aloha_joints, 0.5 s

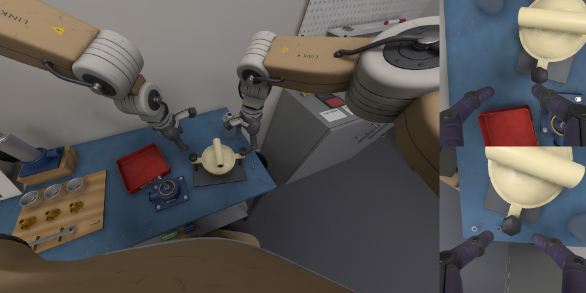R joints 104 -13 -115 56 -73 26 129, 443 -38 168, 0 0 -100, 86 50 0, 48, tips 0 -32 146, 0 32 147. L joints 125 22 -127 123 -52 -7 -146, 411 177 204, 36 -9 -93, -83 -48 -27, 47, tips 0 32 146, 0 -32 146. Torso joints 504. Base. Head 7 53. Camera 95 11 605, 59 7 -80, 12 -99 0
[2.175, 0.389, -2.211, 2.151, -0.899, -0.127, -2.557, 0.37, 0.000, 0.032, 0.146, 0.000, -0.032, 0.146, 1.813, -0.221, -2.001, 0.977, -1.281, 0.448, 2.259, 0.38, 0.000, -0.032, 0.146, 0.000, 0.032, 0.147, 0.504, 0.000, 0.000, 0.000, 0.122, 0.927]

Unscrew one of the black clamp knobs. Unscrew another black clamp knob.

[2.060, 0.197, -2.195, 1.784, -0.959, 0.318, -2.624, 0.36, 0.000, 0.030, 0.146, 0.000, -0.031, 0.146, 1.712, -0.219, -2.025, 0.966, -1.227, 0.368, 2.265, 0.27, 0.000, -0.029, 0.146, 0.000, 0.028, 0.146, 0.504, 0.000, 0.000, 0.000, 0.122, 0.927]
